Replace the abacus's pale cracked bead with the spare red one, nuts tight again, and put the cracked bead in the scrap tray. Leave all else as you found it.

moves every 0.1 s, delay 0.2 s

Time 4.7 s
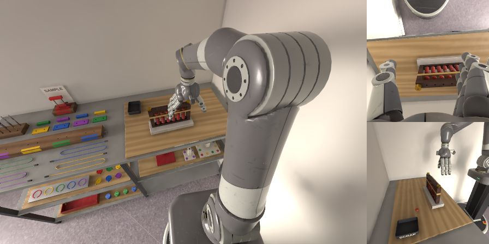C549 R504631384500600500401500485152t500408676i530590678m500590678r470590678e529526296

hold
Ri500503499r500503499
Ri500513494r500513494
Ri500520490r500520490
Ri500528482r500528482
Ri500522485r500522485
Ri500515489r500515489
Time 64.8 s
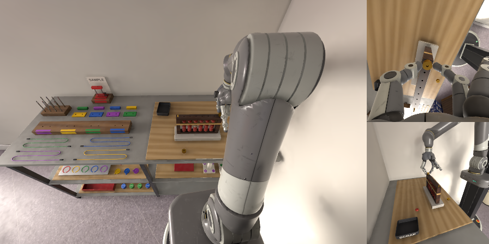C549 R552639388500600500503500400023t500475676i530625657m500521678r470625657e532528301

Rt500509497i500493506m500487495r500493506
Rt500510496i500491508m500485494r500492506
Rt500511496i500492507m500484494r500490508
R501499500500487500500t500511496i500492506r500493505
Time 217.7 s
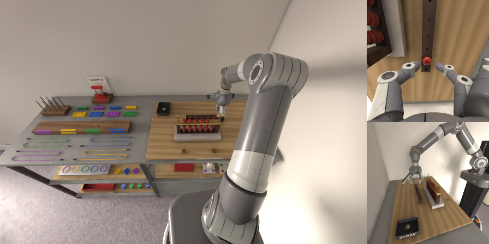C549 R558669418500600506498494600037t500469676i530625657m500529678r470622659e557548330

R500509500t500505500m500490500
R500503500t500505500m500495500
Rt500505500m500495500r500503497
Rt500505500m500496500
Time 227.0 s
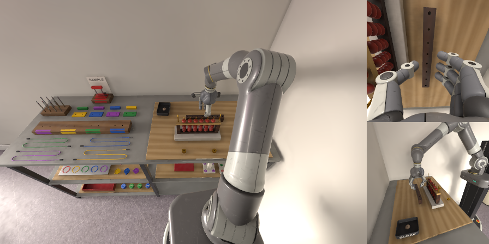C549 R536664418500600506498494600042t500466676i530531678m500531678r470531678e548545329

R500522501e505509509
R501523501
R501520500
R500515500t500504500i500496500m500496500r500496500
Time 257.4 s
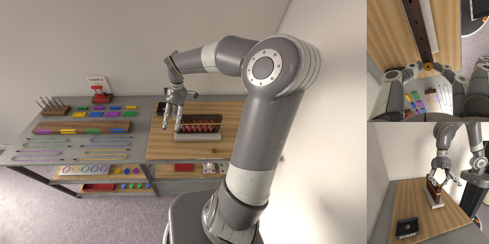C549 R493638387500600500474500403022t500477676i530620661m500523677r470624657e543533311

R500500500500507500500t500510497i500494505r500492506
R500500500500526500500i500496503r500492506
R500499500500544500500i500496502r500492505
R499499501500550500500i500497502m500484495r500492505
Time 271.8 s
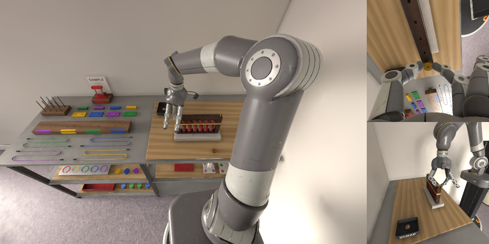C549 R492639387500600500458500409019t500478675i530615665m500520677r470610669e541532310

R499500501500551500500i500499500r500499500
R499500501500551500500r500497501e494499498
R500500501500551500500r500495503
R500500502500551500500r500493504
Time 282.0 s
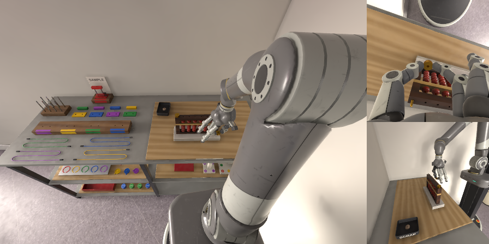C549 R548648369500600500406500466020t500478676i530600675m500521677r470598674e537524288

R506467532500475500500
R507472532500475500500
R506478529500477500500
R504491520500485500500
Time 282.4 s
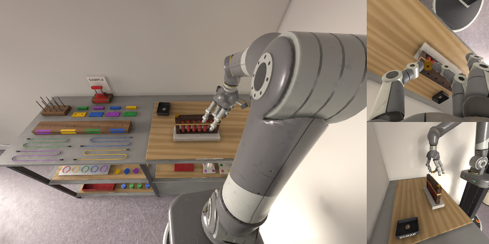C549 R550632382500600500425500434020t500478676i530598675m500521677r470595676e538525293

R502502509501493500500
R500504503
hold
R500500500
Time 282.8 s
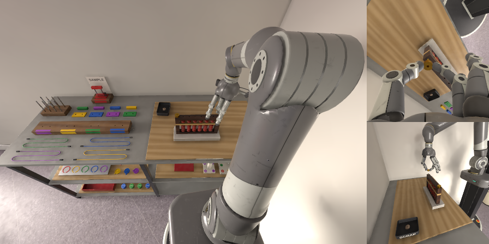C549 R551631388500600500436500423020t500478676i530598675m500521677r470595676e539526297

hold
hold
R499505500
R498510500
R499510500
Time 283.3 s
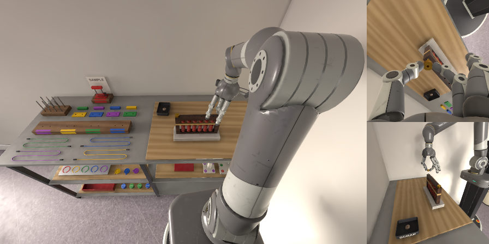C549 R551632388500600500436500423020t500478676i530598675m500521677r470595676e539526297

R500508500
R500507500
R500507500
R500507500
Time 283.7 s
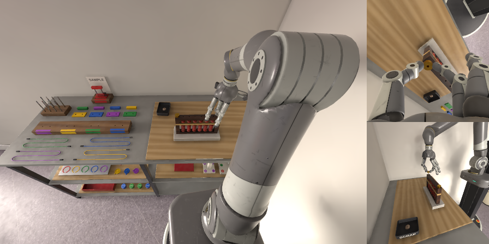C549 R551636388500600500436500423020t500478676i530598675m500521677r470595676e539527298

R500507500
hold
R500502499
hold
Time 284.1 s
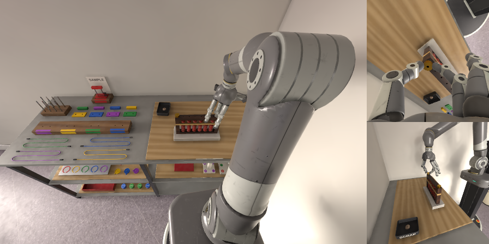C549 R551638388500600500436500423019t500478676i530598675m500521677r470595676e539527299

hold
R500501500499521500500t500508497i500499500m500487496
R500501500499542500500t500511496m500483495
R500501500500548500500i500499500
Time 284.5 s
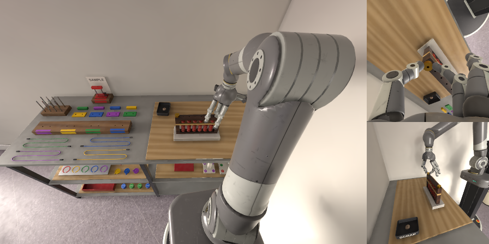C549 R551638388500600500432500426019t500478676i530598675m500521677r470595676e539527300

R499501500500549499500i500498501m500483494
R500501501500550499500
R500501501500550500500
R500501501500549500500
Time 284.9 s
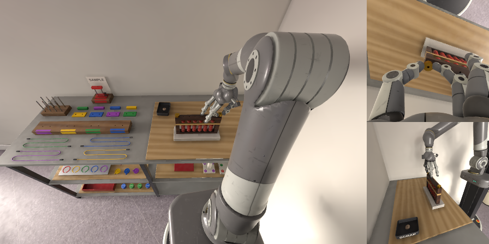C549 R551638388500600500400500491018t500479675i530596676m500521677r470595676e537527300

R501501501500549500500
R501501501500549500500
R501501501500550500500
R501501501500550500500
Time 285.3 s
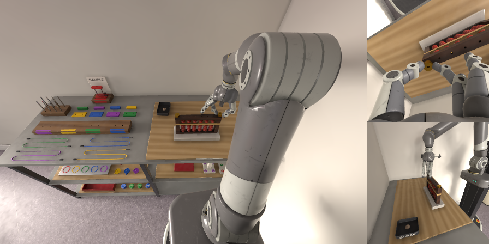C549 R550638388500600500421500562018t500479675i530595677m500521677r470595676e536527300

R502501501500549500500
R502501501500549499500
R502501501500549499500
R502500501500550500500
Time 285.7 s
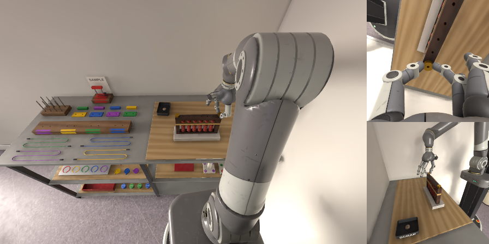C549 R550638388500600500495500600018t500479675i530595677m500521677r470595676e534527300

R503500500500550500500
R503501500500549500500
R503501500500549500500
R503500500500550500500
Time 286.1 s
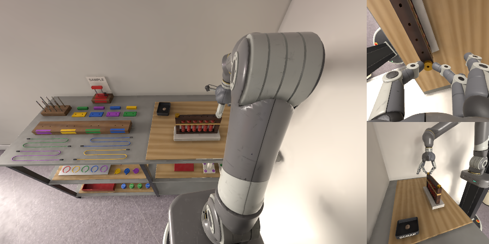C549 R550638388500600500565500576018t500479675i530595677m500521677r470595676e532528301

R502501499500550499500
R502501499500549499500
R502500499500549500500
R502500499500550500500
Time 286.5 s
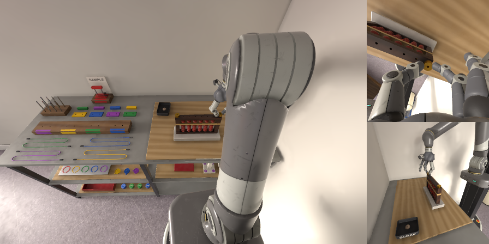C549 R550638389500600500599500511018t500478676i530595677m500520677r470595676e529528301

R502501499500550500500
R502500498500550500500
R502500498500551500500
R501501499500551500500
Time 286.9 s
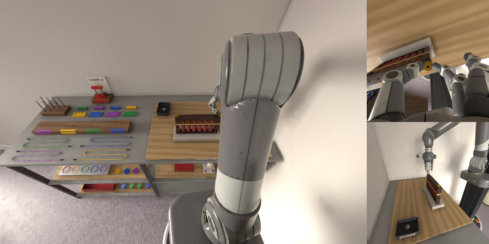C549 R551638389500600500585500447018t500478676i530595677m500520677r470595676e526528302

R500500499499551500500m500485495
R500500499499552500500t500505498m500493498
R500501499500551500500t500499500m500499500
R500500499500539500500t500498500m500501500
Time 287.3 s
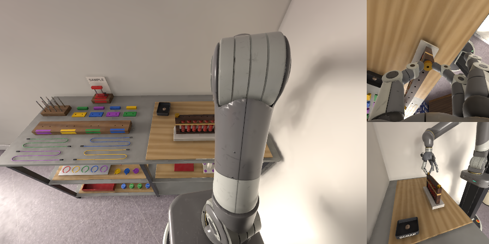C549 R551638388500600500512500401019t500478676i530595677m500520678r470595676e522529303

R500500499500518500500t500497500m500503500
Rt500497500m500504500
R500500500t500494500i500510495m500506500r500510495
R500500500500488500500i500517491m500504500r500517491
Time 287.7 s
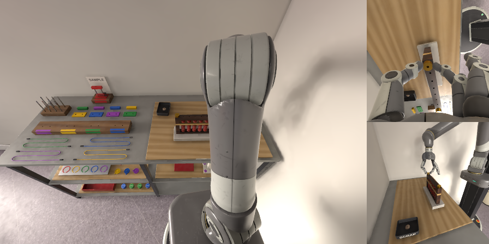C549 R551638388500600500476500403023t500475676i530595677m500522678r470595676e520529303

R500500501500467500500i500521487r500520488
R501500500500453500500i500519487m500501500r500516489
R501500500500449500500i500513489r500514489
R500500500500449500500i500509493r500510492
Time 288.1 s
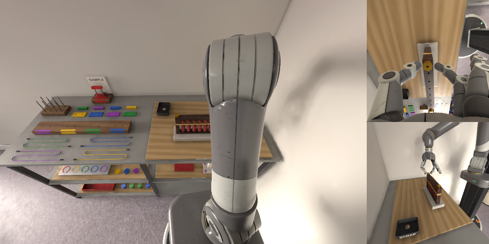C549 R551638388500600500509500400033t500470676i530613667m500527678r470612667e523529303

R500500501500449500500
R500500500500449500500i500503498
R500500500500450500500r500502499
R499500500500451500500
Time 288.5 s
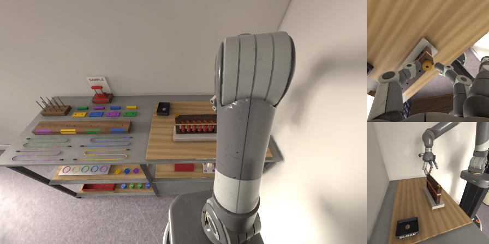C549 R551639388500600500578500437034t500470676i530624657m500527678r470623658e527528302

R499499500500452500500
R500499500500452501500i500501499
R500500499500452501500
R500500499500452500500
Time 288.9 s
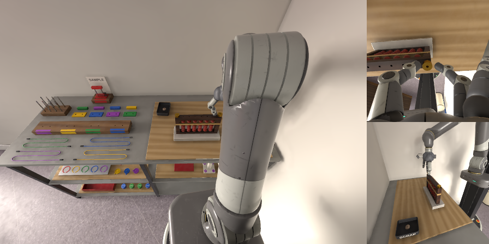C549 R551638388500600500600500508034t500470676i530623658m500527678r470625657e530528301

R500500500500452500500
R500500500500451500500i500502498
R500500500500451500500
R500500499500452500500
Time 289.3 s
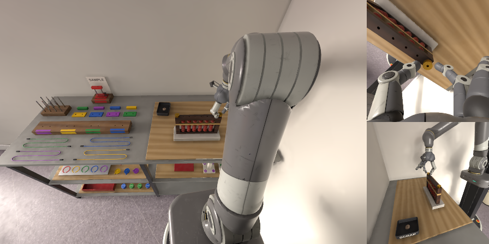C549 R551638388500600500567500574034t500470676i530623658m500527678r470625657e532528301

R500500499500452500500
R500500500500452500500
R500500500500451500500
R500500500500451500500
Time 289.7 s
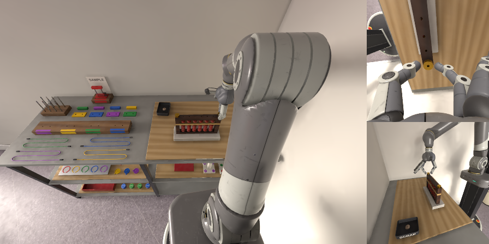C549 R551639388500600500488500599034t500470676i530623659m500527678r470625657e534527300

R500500500500452500500
R501500500500452500500
R501500500500452500500
R500499500500452500500
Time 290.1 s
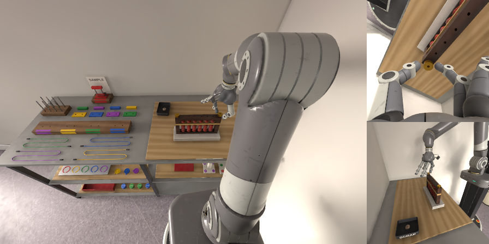C549 R551639388500600500423500564034t500470676i530623659m500527678r470625657e536527300

R500499500500452500500
R500500500500451500500t500505500i500502498m500496500
R501501500499451500500
R501500500500452500500t500505500m500496500
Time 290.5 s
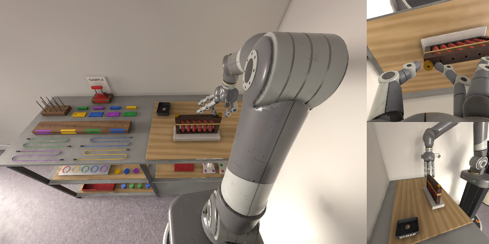C549 R551638388500600500400500503034t500470676i530623659m500527678r470625657e538527299

R500500500500452500500t500505500m500496500
R500500499500455500500t500505500m500496500
R500500500500472500500t500501500m500499500
Rt500503499i500501499m500494498r500498501
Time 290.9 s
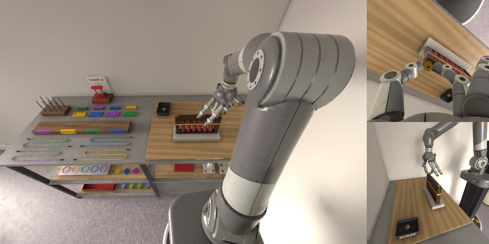C549 R551638388500600500425500434023t500476676i530622659m500523678r470625657e540527299

Rt500507497i500498502m500487495r500495504
Rt500511496i500494505m500482493r500493506
R500500501500504500500i500492506m500484494r500492506
R500499501500521500500t500511496i500491506m500484494r500492506
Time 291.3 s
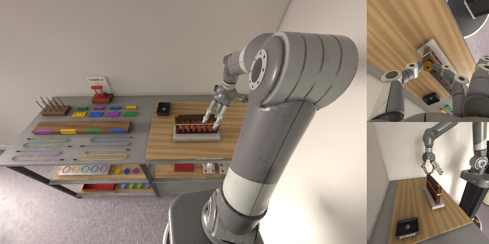C549 R551639388500600500436500423020t500477676i530620661m500521677r470622659e540527299

R499499501500539500500i500494504r500492506
R499499501500548500500i500498501m500483494r500492505
R500499501500550500500r500492505
R500499502500549500500i500503498r500492505
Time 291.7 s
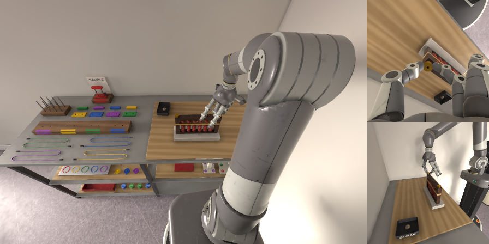C549 R551639388500600500411500454019t500478675i530606672m500521677r470612667e539527300

R500499502500549499500r500492505
R501499502500550499500r500492505
R501499502501550500500r500493504
R502499502501549500500
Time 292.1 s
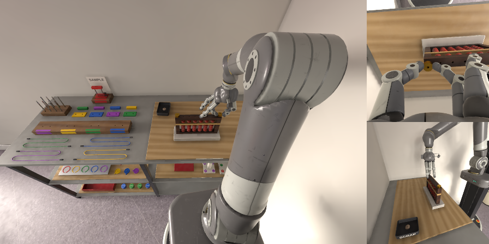C549 R550639388500600499404500528019t500478675i530604673m500521677r470603673e537527300

R501499501500549500500
R502499501500549499500
R502499501500549499500
R502499501500549500500
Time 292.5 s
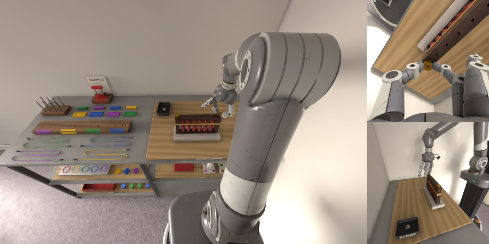C549 R550639388500600500450500587018t500478675i530604673m500520677r470598676e535527300

R502499501500549500500
R502499501500549500500
R503499501500549500500
R503499500500549500500
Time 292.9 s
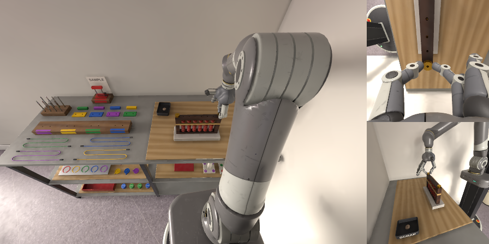C549 R550639388500600500523500597018t500478675i530604673m500519677r470597676e533528301

R503499500500549499500
R503499500500549499500m500486495r500499500
R503499500500550500500
R503499499500550500500
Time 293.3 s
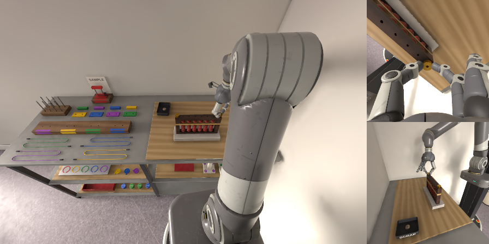C549 R551639389500600500583500555018t500477676i530604673m500519677r470597676e531528301

R502499499500549500500r500498500
R502499499500549499500e490501501
R502499499500549499500
R502499499500550500500
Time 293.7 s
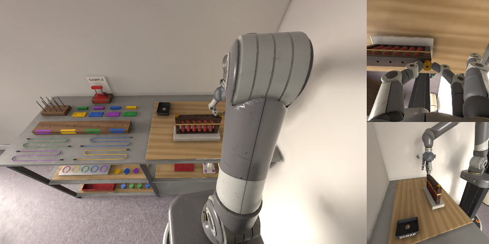C549 R551639388500600500598500482018t500477676i530605673m500519677r470595676e528528302

R502499499500551500500
R502499499500551500500
R502499499500551499500i500504497m500487495
R502499499500551499500t500506498i500502499m500494498
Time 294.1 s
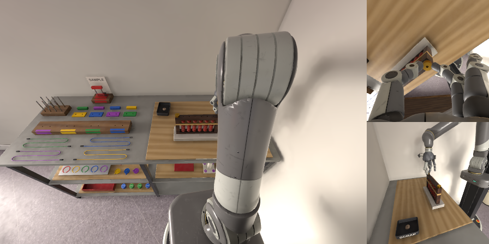C549 R551639388499600500549500413018t500477676i530605672m500519677r470594676e525529302

R501499500500551500500t500499500i500501500m500501500
R501499500500540500500t500498500m500501500
R501499499500519500500t500497500m500502500
Rt500496500i500500501m500503500
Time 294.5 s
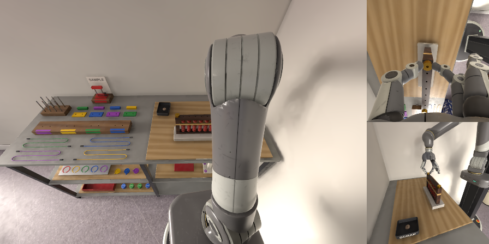C549 R551638388500600500485500401021t500476676i530604673m500521678r470594676e521529303

Rt500494500i500507496m500506500r500510495
R499501500500487500500t500496500i500511492r500516491
R500501500500466500500t500498500i500510493r500522488
R501500500500453500500i500514489r500516490
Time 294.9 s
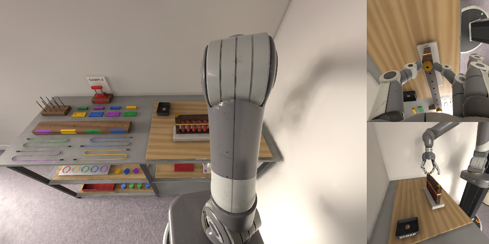C549 R551638388500600500478500402030t500471676i530605672m500525678r470599674e521529303

R501499501500450500500r500512491
R500499501500449500500i500509493r500507494
R500500501500449500500i500507494r500510491
R501500500500449500500i500505496
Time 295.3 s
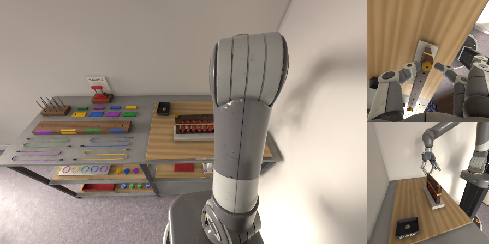C549 R551638388500600500547500412033t500470676i530615665m500527678r470616665e525529302

R501500500500450500500i500505496r500505496
R500500500500452500500i500505496r500505496
R500500500500452501500i500505496r500503497
R499500500500452501500i500504496r500501499
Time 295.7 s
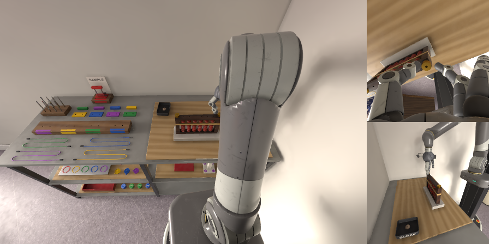C549 R551638388501600500596499471033t500470676i530620661m500527678r470623659e528528302

R500500501500452500500r500501499
R500500500500451500500i500503497
R499500500500451500500i500504496
R499500500500452500500
